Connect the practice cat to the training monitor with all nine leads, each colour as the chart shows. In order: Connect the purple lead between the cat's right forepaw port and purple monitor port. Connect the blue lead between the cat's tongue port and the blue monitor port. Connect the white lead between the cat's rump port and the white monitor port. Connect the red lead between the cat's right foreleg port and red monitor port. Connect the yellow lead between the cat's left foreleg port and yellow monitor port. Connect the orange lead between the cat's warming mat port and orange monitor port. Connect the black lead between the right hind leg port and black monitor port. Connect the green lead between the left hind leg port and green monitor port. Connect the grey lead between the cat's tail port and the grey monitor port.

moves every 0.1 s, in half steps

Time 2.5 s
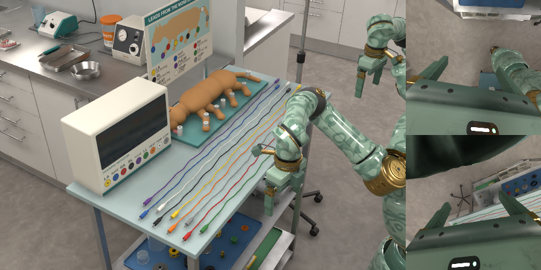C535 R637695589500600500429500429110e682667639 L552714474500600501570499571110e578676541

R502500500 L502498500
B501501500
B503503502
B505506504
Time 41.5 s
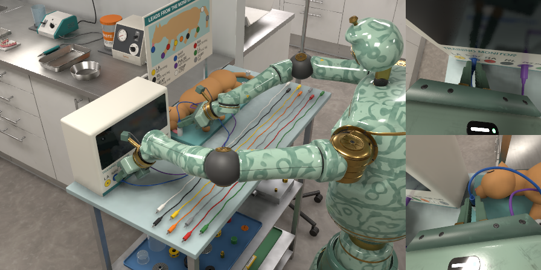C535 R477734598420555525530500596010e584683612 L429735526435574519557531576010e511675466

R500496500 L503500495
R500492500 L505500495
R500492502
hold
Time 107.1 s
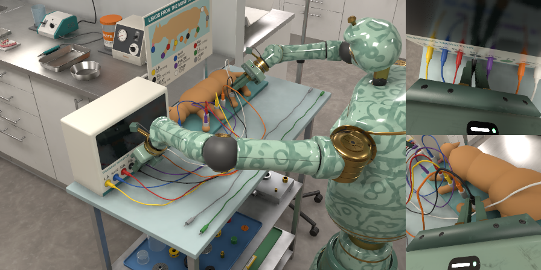C535 R528732657422557474468499595010e640690655 L441735539447582522559517579010e511669472

hold
L496498503
R502514500 L493498507
R502522500 L487498510
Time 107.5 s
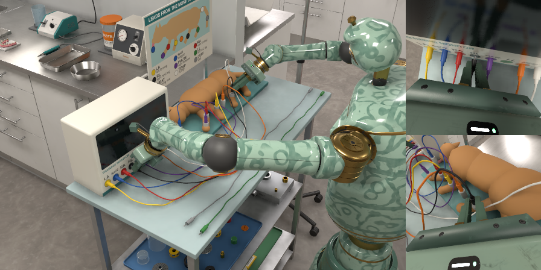C535 R528732657422557474468499595010e640690655 L441735539447582523559517579010e510670472

R502524500 L487498510
R502528500 L484498512
R500530500 L484498514
R500530498 L482498515
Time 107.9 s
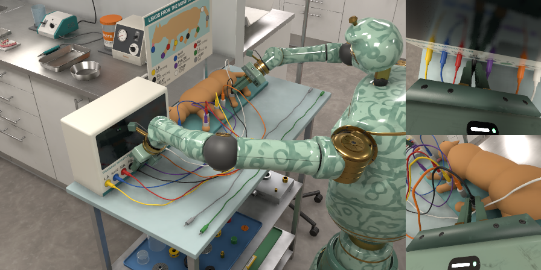C535 R528734657421555474468499595010e640692655 L440735540448583522559517579010e510670475

R500526498
hold
hold
R500510500e498490500 L496500503
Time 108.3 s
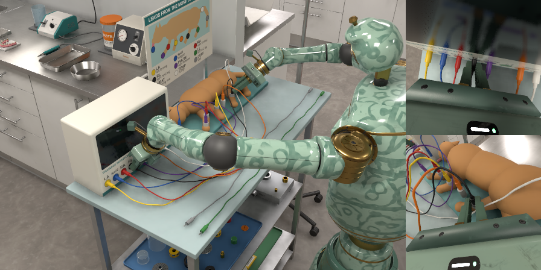C535 R528734657421555474468499595010e640692655 L439735540448582522559517579010e510670475

R502496500e498482502 L504500497
R502492500e500484502 L506500497
R502492500e500492502
hold
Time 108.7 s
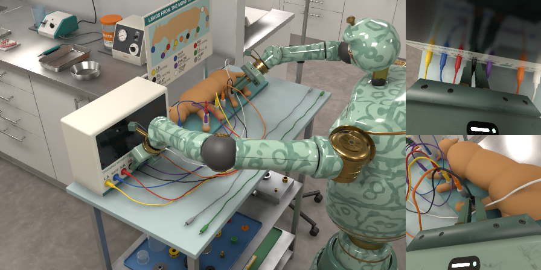C535 R528734657423558474468500595010e640690655 L439735540446581523559517579010e510670473

hold
R502498500500500500500
hold
hold
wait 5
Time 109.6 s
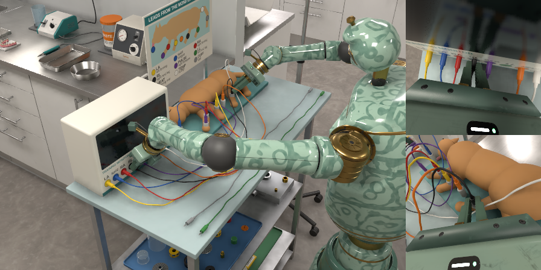C535 R528734657423558473467500595010e640690655 L439735540446581523559517579010e510670473

R502498498500500500511 L506500497500500498511
hold
hold
hold
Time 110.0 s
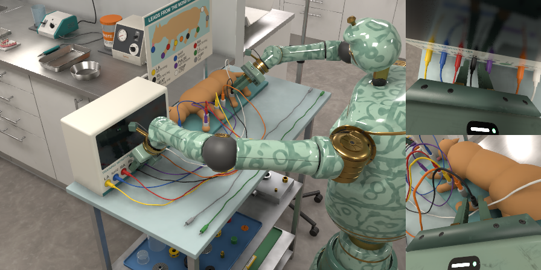C535 R528734657423558473467500595021e640690655 L440735540447582523559517579021e510670473

hold
R508492503500500502500 L506490497
R523480507 L515476494
R543470504502500500500 L528466482500494500500
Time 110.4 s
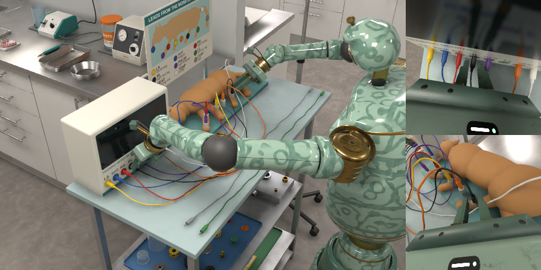C535 R529732658423557474468500595021e642689655 L441733539447582523559516579021e511668471

R562466493505498495500 L542466468500486500500
R579466489512494486500 L551472459502476500500
R591466489517488477500 L552480452504466499500
R594470493520486471500 L550488451504462497500
